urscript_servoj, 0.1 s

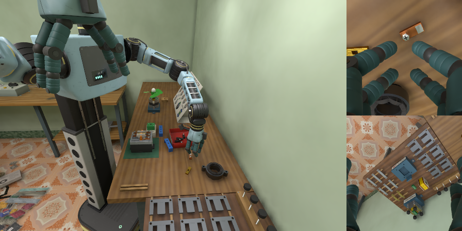R joints 135 62 -99 100 -62 115 144, 400 -299 507, 0 0 -100, 18 98 0, 112, tips 19 -66 131, 19 66 131, -19 66 132, -19 -66 131. L joints 69 22 -96 73 -105 71 137, 510 97 59, 1 0 -100, 12 99 0, 15, tips 19 16 131, 19 -16 131, -19 -15 131, -19 15 131. Torso joints 791. Base. Camera 659 -496 582, -36 80 -48, 90 43 3
servoj([2.3559, 1.0737, -1.7344, 1.7478, -1.0900, 2.0137, 2.5065]) # right
rq_move(0) # right
set_thumb([0.019, -0.066, 0.131]) # right
set_index([0.019, 0.066, 0.131]) # right
set_middle([-0.019, 0.066, 0.132]) # right
set_ring([-0.019, -0.066, 0.131]) # right
servoj([1.2099, 0.3893, -1.6730, 1.2722, -1.8382, 1.2435, 2.3938]) # left
rq_move(220) # left
set_thumb([0.019, 0.016, 0.131]) # left
set_index([0.019, -0.016, 0.131]) # left
set_middle([-0.019, -0.015, 0.131]) # left
set_ring([-0.019, 0.015, 0.131]) # left
set_torso([0.791])
set_base([0.000, 0.000, 0.0000])

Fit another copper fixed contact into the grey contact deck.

set_thumb([0.019, -0.066, 0.132]) # right
set_ring([-0.019, -0.065, 0.131]) # right
servoj([1.2091, 0.3910, -1.6727, 1.2682, -1.8375, 1.2411, 2.3870]) # left
rq_move(222) # left
set_index([0.019, -0.015, 0.131]) # left
set_ring([-0.019, 0.016, 0.131]) # left
set_base([0.000, 0.000, 0.0001])
